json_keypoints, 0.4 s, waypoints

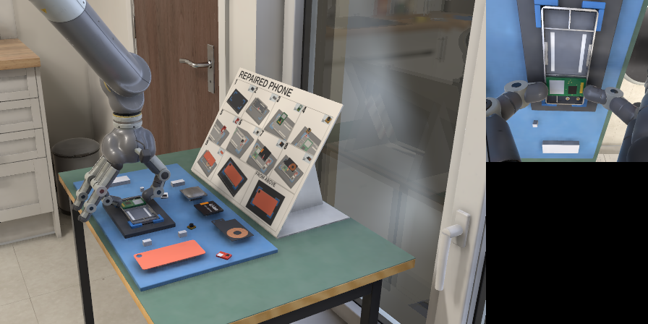R 628 31 32, -2 0 -100, -100 -9 2, 45, tips 0 -37 159, 30 112 168, 0 32 160, -30 111 167. Base. Camera 408 -1069 553, 38 85 -36, 91 -40 0
{"arm": {"points": [630.3, 30.7, 152.2, 659.9, 33.4, 31.5, 595.2, 27.7, 32.9], "thumb": [0.0, -36.7, 158.6], "index": [30.3, 111.7, 167.6], "middle": [0.0, 31.6, 160.2], "ring": [-30.3, 111.1, 167.1]}, "base": [0.0, 0.0, 0.000]}

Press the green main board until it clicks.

{"arm": {"points": [653.2, 32.1, 156.3, 684.2, 35.0, 35.5, 616.5, 29.0, 37.1], "thumb": [0.0, -37.2, 158.4], "index": [30.3, 120.4, 160.7], "middle": [0.0, 35.0, 160.3], "ring": [-30.3, 120.1, 161.1]}, "base": [0.2, 0.0, 0.000]}
